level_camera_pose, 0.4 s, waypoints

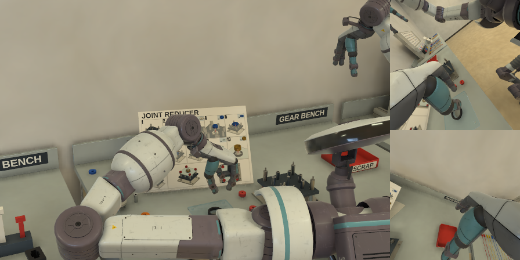R 550 501 1776, 0 100 0, -14 0 99, 119, tips 21 -13 152, 30 130 154, 6 130 155. L 102 805 1427, 5 100 4, -93 6 -36, 12, tips 21 -35 153, 23 -82 154, 8 -54 93. Base. Camera 959, 1 39 92, 100 -2 0
R638625694500600500486500599119t500500500i500500500m500500500 L526701607505600504407506464012t500500500i500500500m500500500 B500500500

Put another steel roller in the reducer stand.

L503709594505600502406505467012t500499500
